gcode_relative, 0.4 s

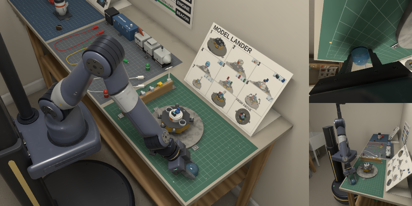R 398 -384 17, 48 -31 -82, 53 85 0, 49. Base. Camera -36 -890 1096, 33 59 -74, 87 -49 -1

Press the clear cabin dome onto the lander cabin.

G91 G1 X0.3 Y1.1 Z5.4 A0.0 B0.0 C0.0 S39.4
